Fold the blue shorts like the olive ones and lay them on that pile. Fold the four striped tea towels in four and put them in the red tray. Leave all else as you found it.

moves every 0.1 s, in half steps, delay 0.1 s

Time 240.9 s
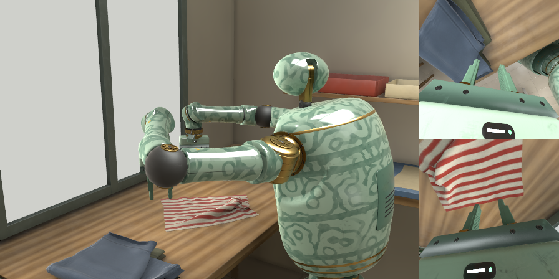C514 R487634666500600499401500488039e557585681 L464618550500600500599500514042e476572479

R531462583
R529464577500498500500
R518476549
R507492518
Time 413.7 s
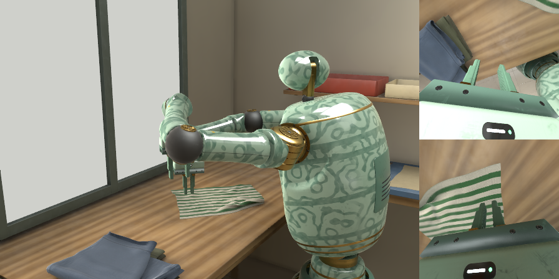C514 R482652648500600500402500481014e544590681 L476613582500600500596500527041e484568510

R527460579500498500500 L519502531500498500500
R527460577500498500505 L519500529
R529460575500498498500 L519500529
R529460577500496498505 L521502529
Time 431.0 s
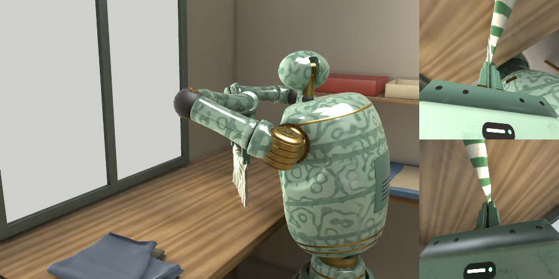C514 R527622702500600500400500491003e595573726 L533620636500600500600500509002e484555583

R484530497 L484530497
R478540497 L480540497
R478538499 L478540497
R470538495500500498500 L468538495502500498500
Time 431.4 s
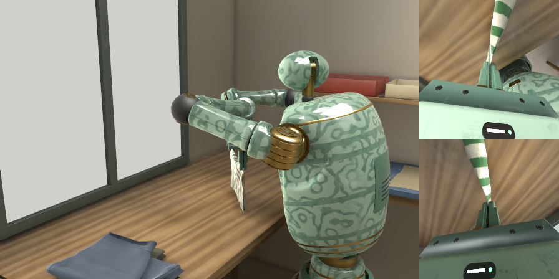C514 R524628702501600500400501491003e592576725 L530626635501600499600499509002e483559582

R458536495500500496500e451512482 L458536495502500496500
R450536494502500494500 L452538494502500494500
R452536494502502494500 L452538494502500494500
R456542496502502494500 L456540494500500494500
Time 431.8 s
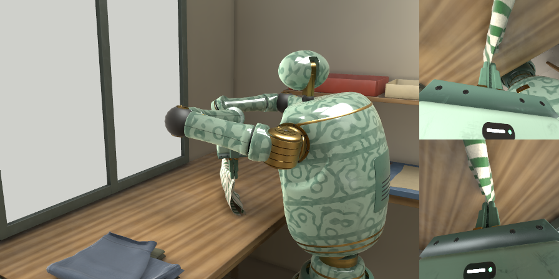C514 R515636701504600500401504491003e583579722 L521634635504600500599496509002e478568577

R458544495502500496500 L460544495500500494500
R460546495500500496500 L460546495502500494500
R460544495502500494500 L460546495502500494500
R460544495502500494500 L462546495502500494500
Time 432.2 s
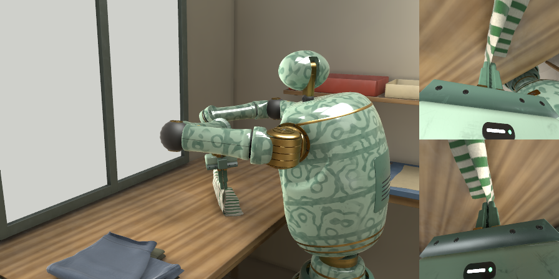C514 R506646700509600500401509491003e572584716 L512644634509600501599491509002e475577570

R460546495502500494500 L462546495500500494500
R462544497502500496500 L462546495500500494500
R462544495502500496500 L464544495502500494500
R462542495502500494500 L464544495502500494500
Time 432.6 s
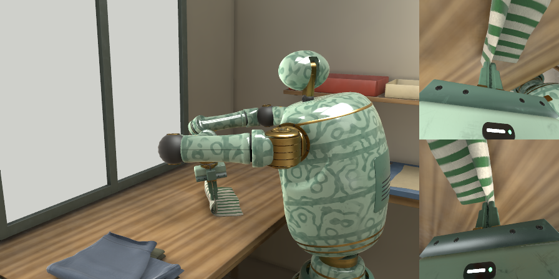C514 R497656700514599501401514491003e562590707 L503654633514599501599486509002e474586565

R462542495502500494500 L464542495502500494500
R466540497502500494500 L468540495502500494500
R470534499502500496500 L472534497502500496500
R476526497502500498500 L478528497500500496500
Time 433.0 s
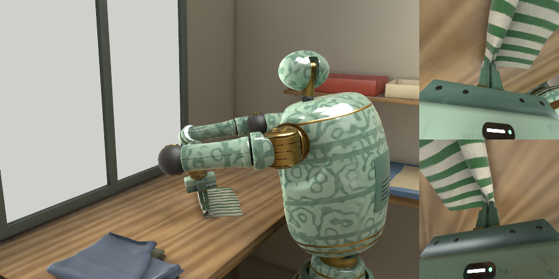C514 R490665699519598501402519491003e551596693 L496663632519598502598481509002e474593561

R488512498 L488514498
hold
hold
hold
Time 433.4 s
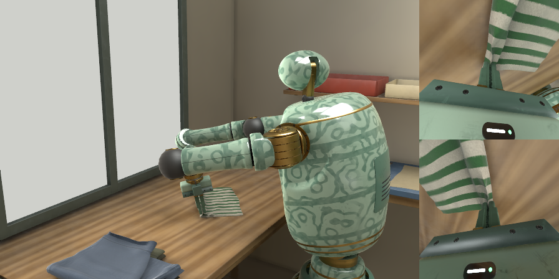C514 R488667699520598502402520492003e546598682 L493666632520598502597480509002e474596561

hold
R496498498500500500510 L498498498500500502510
R494496498498500502516 L494496498500500504516
R492496496498500504500 L492496498500500504500
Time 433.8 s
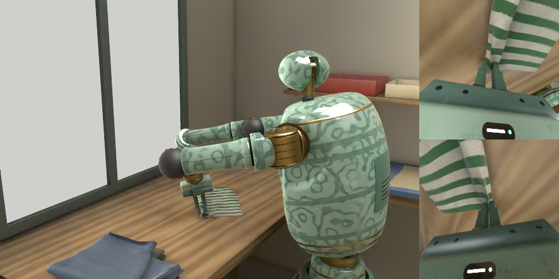C514 R487667698520598502402520491018e545598681 L493666632519598502598480509019e474596561

R492496500500500506509 L492494500500500504509
R490496500500500506500 L492494500500500506500
R490494500500500506503 L490496498500500506503
R488492496500500506500 L488496496498500506500
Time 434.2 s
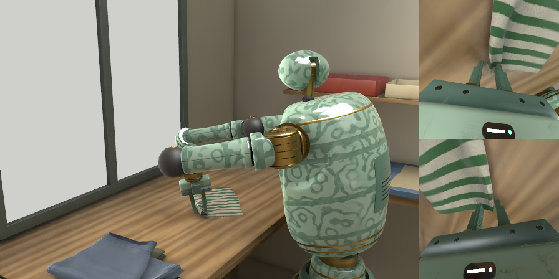C514 R485667698516599501402516491031e545598681 L491665632516599502598484509031e474595561

R488492498498500508500 L486494496498500508500
R486492496498500510500 L486492498498500510500
R486490498498500510505 L486488498500500510505
R492478498500500508500 L492476500500500508500
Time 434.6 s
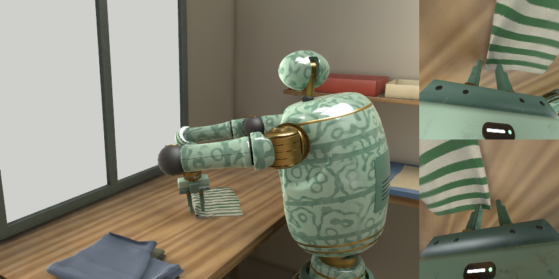C514 R482665698510600501401510491036e546597684 L488664632510600501599490509036e473593561

R498464498500500508503 L498464498498500508503
R504456500498500508500 L504458500498500508500
R506458500498500506500 L504458500500500506500
R504474500 L502474500
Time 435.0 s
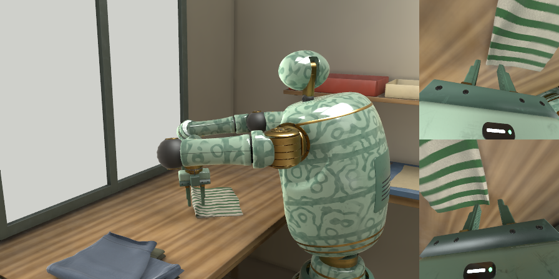C514 R481658698504600500400504491039e550594692 L488656632504600500600496509038e473589561

hold
hold
R524488493500514500503e525484535 L498488508500514502503
R547476484500528502504 L495474516500528502500
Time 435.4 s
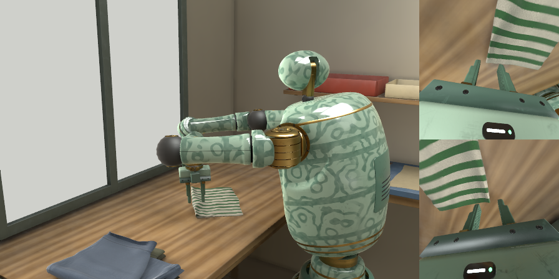C514 R482656698504600500400504492039e551592694 L487654632504600500600496508040e473586561

R561470484500536502500 L495468522500536502500
R561470482498536500506 L495472522500536502500
R561470482498536500500 L491472520500536502500
R561472482500536500507 L493470520500536502504
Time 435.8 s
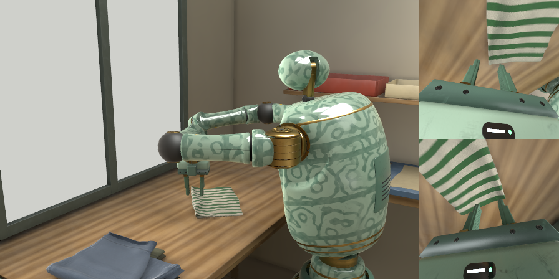C514 R494650694502600500402502517039e562587707 L486648636502600500598498482041e473585565

R561470484500536500500 L493470520502534502500
R559470484500536500500 L495472520502534500500
R559470482498536500500 L493472520500536502500
R559470482498536500504 L493470522500536502504
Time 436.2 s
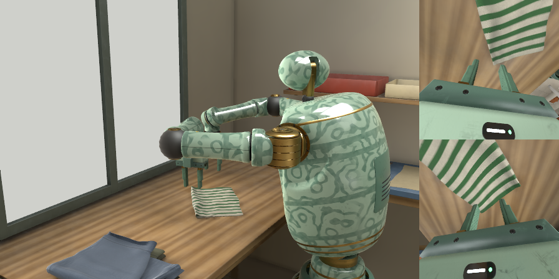C514 R506644691501600501409500542046e572581716 L484642641502600500591498458045e474583568

R561470482500538500500 L493470520500536502500
R557472482500536500500 L495472520502534502500
R541482477500536500500 L501482524502534502500
R523492473498536498504 L507494530500534500504
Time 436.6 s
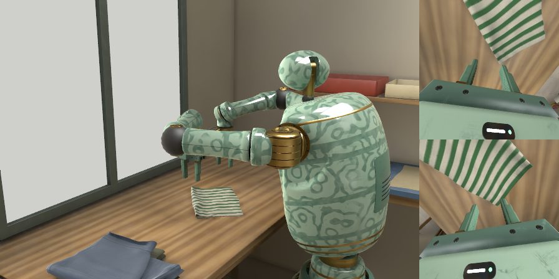C514 R517638687500600500423499564050e580574720 L483636645500600500576500435049e475581572

R515500471498534498500 L509500530500534500500
R511500470500534500500e492478492 L511500532500534500500
R513498470500534500500 L513498530502534500500
R513496470500536500503 L513498530502534500503
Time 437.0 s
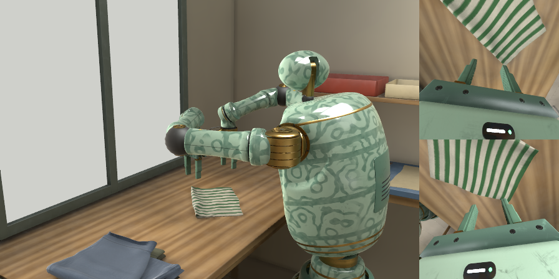C514 R520638681500600500442500582054e580570720 L485636652501600500558499418053e477583579

R513498470500536500500 L511500530500534502500
R513500472500534500500 L511500532500534502500
R513500472498534500500 L511500532502534500500
R513498470498534500504 L511498532502534500504
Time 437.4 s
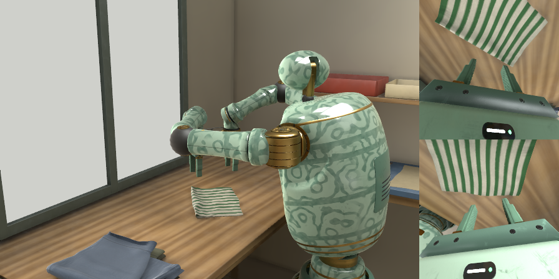C514 R523638675500600500465500594057e579566718 L487636658500600500535499406056e481585585

R513498470500534500500 L511498530500534500500
R511500472500532498500 L511498528500532500500
R507500484500520500500 L507498518502520500500
R504500494500506500500
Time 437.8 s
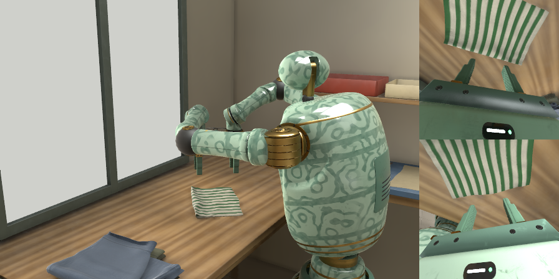C514 R525638669500600500488500599061e577563716 L490636665501600500512499401060e485587592

hold
L502500498500500502500
hold
hold
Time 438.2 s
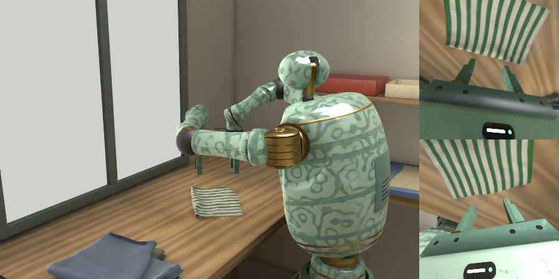C514 R525638669500600500489500599061e576563716 L490636665500600500511500401060e485587592

R498532498 L498532498500502500500
R496564498500502500500 L494566498
R494582500 L492584498500502500500
R494580500 L492580498500504500500
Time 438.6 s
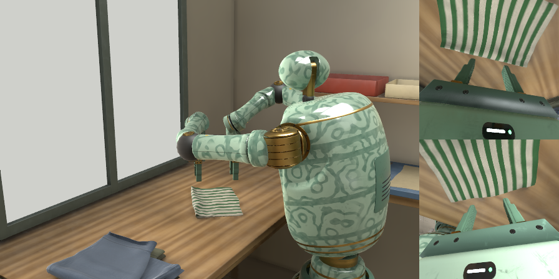C514 R525647669501600500490500600061e575567716 L489645665500600500510500400060e485592592

R494580500 L494580496
R494574500500502502500 L494576496500502500500
R498548500 L498548498
L500516500
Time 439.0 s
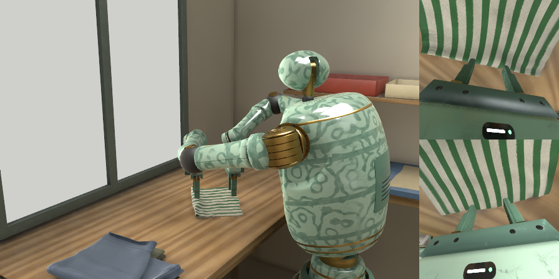C514 R523663669501600500491500600061e571578715 L487662664501600499508499400060e488602592

hold
R500498500500500500500
hold
hold
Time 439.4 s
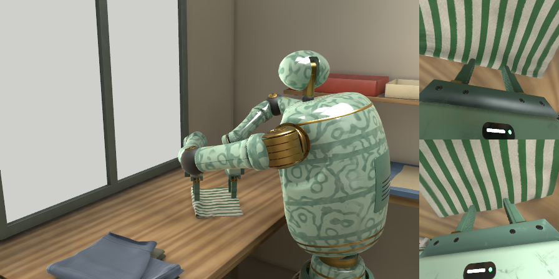C514 R523664669500600500491500600061e571580715 L487662664500600500508500400060e488604592

hold
hold
R500498498
R500496498
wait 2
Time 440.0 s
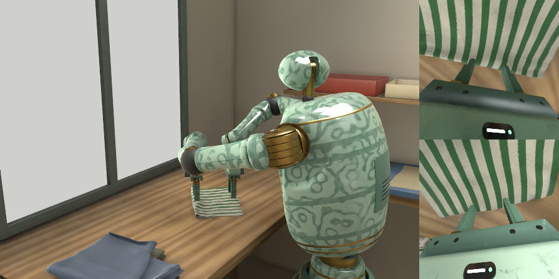C514 R523664669500600500491500600061e571580715 L487662664500600500508500400060e488604592

hold
R500508500 L502508500
R500518500 L502518500
R500524500 L502522500
R500524500 L500522502
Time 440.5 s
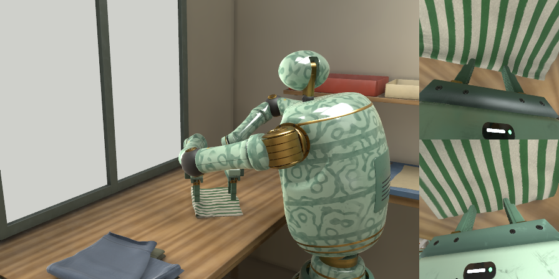C514 R523666669500600500491500600061e571581715 L487665664501600499508499400060e488605592

R500522502 L500522502
R500520502 L502520500
R502512500 L500512500
L500508500500502500500
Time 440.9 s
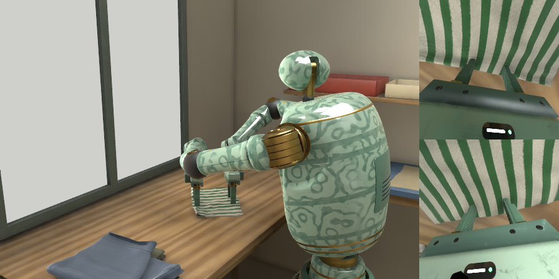C514 R523670669500600500491500600061e570584714 L487668665500600500508500400060e490607593

hold
L500508498500500500500
hold
hold
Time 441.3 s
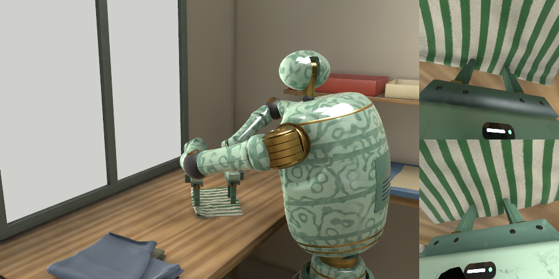C514 R523670669500600500491500600061e570584715 L487668665500600500507500400060e490607592

R502510500500500498493 L500508500500500500493
hold
hold
hold
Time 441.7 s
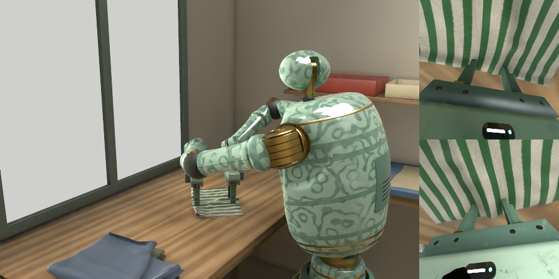C514 R523670669500600500491500600054e570584715 L487668665500600500507500400054e490607593

R502510500500500500493 L500508498500500500493
hold
R502510502500500498493 L500508498500500498493
hold
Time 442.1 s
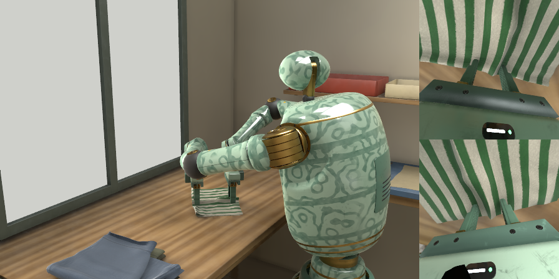C514 R523670669500600500491500600042e570584715 L487668665500600500507500400041e490607592

R502510502500500500493 L500508500500500500494
hold
R502510500500500498493 L500508500500500500493
hold
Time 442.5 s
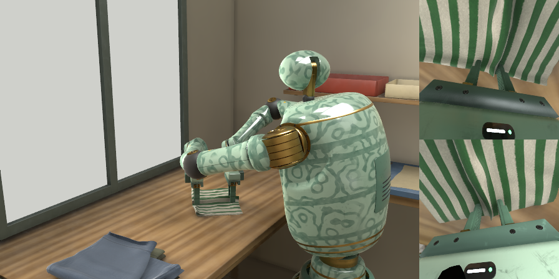C514 R523670669499600500491500600029e570584715 L487668665500600500507500400029e490607592

R502510502500500498493 L500508498500500500493
hold
R502510502500500500493 L500508498498500500493
hold
